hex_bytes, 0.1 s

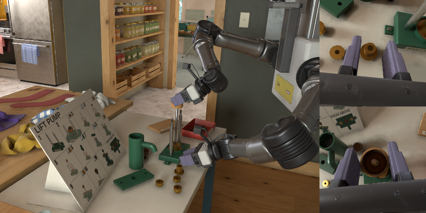R 81 382 1164, -77 55 31, 37 0 93, 45. L 113 558 1009, -83 45 34, 38 0 92, 35. Base. Camera 617, 1 33 94, 100 -3 0

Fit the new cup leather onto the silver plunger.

73C7F48848008008009EC8008008008008008009F9800800800
